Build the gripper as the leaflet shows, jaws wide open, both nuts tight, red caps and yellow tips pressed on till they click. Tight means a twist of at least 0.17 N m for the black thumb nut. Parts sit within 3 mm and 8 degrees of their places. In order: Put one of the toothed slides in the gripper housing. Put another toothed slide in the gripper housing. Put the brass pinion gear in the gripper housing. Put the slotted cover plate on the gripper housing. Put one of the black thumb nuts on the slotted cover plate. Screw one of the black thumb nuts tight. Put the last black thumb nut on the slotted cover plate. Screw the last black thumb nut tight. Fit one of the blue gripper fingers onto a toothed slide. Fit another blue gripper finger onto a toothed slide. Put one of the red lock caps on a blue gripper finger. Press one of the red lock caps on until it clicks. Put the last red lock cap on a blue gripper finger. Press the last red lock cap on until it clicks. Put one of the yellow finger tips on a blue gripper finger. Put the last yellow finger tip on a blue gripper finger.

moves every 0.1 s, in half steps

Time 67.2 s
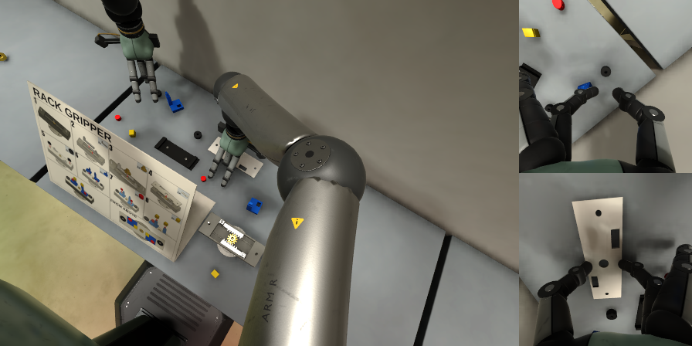C568 R499675332500600500448500415038t500471644i523599633m500527646r477599633e521564272 L433654385500600500492500600020t500520645i523398629m500482647r477398629e385548337

Rt500505499i500497502m500488497r500497502
Rt500506499m500487497
Rt500507499i500502499m500485496r500502499
hold
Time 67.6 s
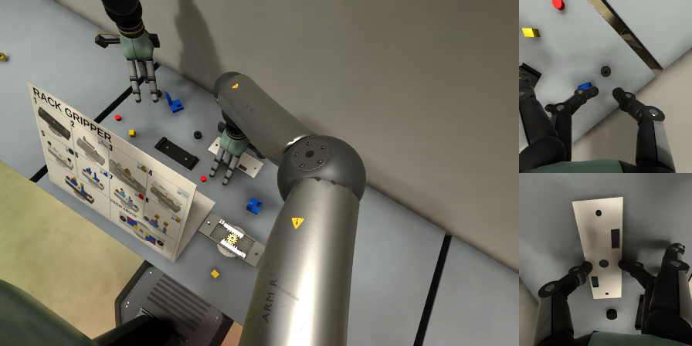C568 R499675332500600500448500415038t500471644i523592638m500527646r477592638e521564272 L433654385500600500492500600020t500520645i523398629m500482647r477398629e385548337

Rt500509498i500502498m500483495r500502498
Rm500481495
R502498496t500510498i500498502m500480494r500498502
R502478496t500511497i500495504m500479493r500495504
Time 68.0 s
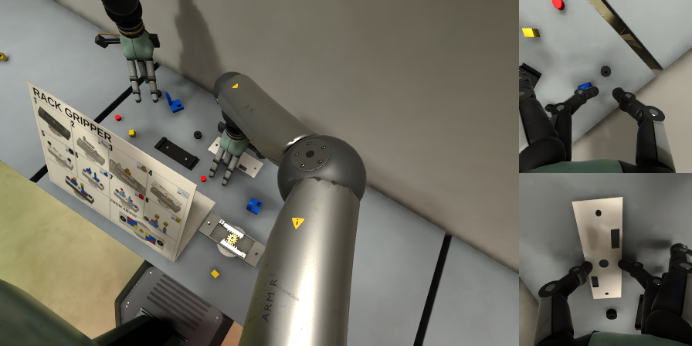C568 R499675332500600500448500415038t500471644i523594636m500526646r477594636e521564272 L433654385500600500492500600020t500520645i523398629m500482647r477398629e385548337

R502450493t500513497i500494504m500478493r500494504
R502424476t500514496i500498501m500477492r500498501 L499496496
R503414450
R508428420t500516495i500498501m500475490r500498501
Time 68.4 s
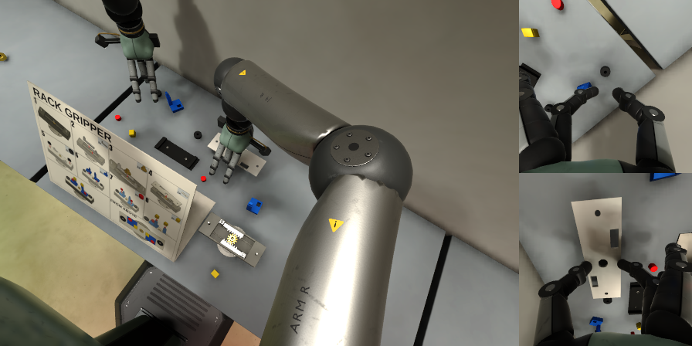C568 R499661327500600500447500415038t500470644i523589639m500526646r477589639e530553269 L433654385500600500492500600020t500520645i523398629m500482647r477398629e385548337

R510450398t500517495i500495503m500474490r500495503
R511466390m500473489
R510472388t500518494i500495502m500472488r500495502
R509474387
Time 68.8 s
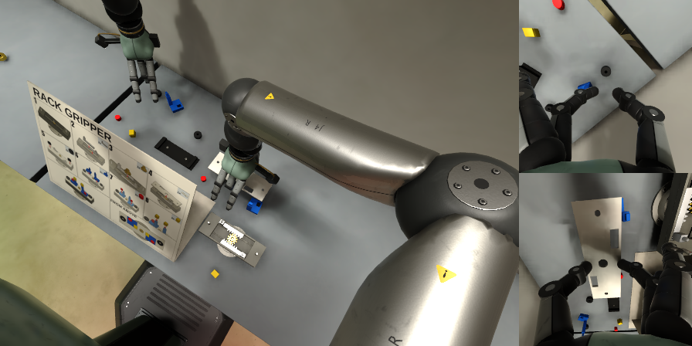C568 R502653305500600501447501415038t500470644i523584642m500526646r477584642e547546258 L433654385500600500492500600020t500520645i523398629m500482647r477398629e385548337

R509476387t500519494i500496502r500496502
R511480390i500495502r500495502e545482447
R509488401
R506504431
